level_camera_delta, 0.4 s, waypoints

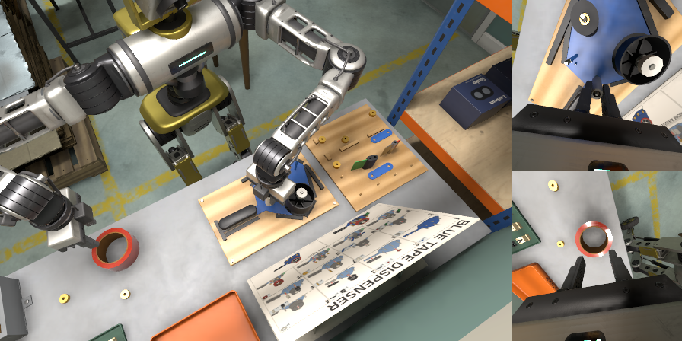R -393 655 187, 0 100 0, -36 0 93, 44. L 11 736 302, -2 100 0, 77 2 -63, 18. Base. Camera 1659, -3 89 46, 100 3 0

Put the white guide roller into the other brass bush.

R500500500 L500515500500500500495 B500500500
